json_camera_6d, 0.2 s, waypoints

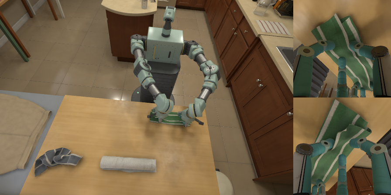R 92 122 1093, -5 33 94, 9 -94 33, 34, tips 0 -25 147, 22 13 147, -22 13 147. L 259 149 1088, -5 33 94, -9 94 -33, 34, tips 0 25 147, 22 -13 147, -22 -13 146. Base. Camera 1848, 7 -57 -82
{"right": {"position": [0.092, 0.122, 1.093], "rotation": [-0.995, -0.100, -0.014, 0.090, -0.940, 0.330], "gripper": 0.034, "thumb": [0.000, -0.025, 0.147], "index": [0.022, 0.013, 0.147], "middle": [-0.022, 0.013, 0.147]}, "left": {"position": [0.259, 0.149, 1.088], "rotation": [0.995, 0.102, 0.014, -0.092, 0.938, -0.334], "gripper": 0.034, "thumb": [0.000, 0.025, 0.147], "index": [0.022, -0.013, 0.147], "middle": [-0.022, -0.013, 0.146]}, "base": [0.000, 0.000, 0.000]}

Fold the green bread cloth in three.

{"right": {"position": [0.091, 0.122, 1.093], "rotation": [-0.994, -0.104, -0.019, 0.089, -0.924, 0.371], "gripper": 0.034, "thumb": [0.000, -0.025, 0.147], "index": [0.023, 0.013, 0.147], "middle": [-0.022, 0.013, 0.147]}, "left": {"position": [0.259, 0.150, 1.087], "rotation": [0.995, 0.100, 0.011, -0.089, 0.923, -0.374], "gripper": 0.034, "thumb": [0.000, 0.025, 0.147], "index": [0.023, -0.013, 0.147], "middle": [-0.022, -0.013, 0.147]}, "base": [0.000, 0.000, 0.000]}
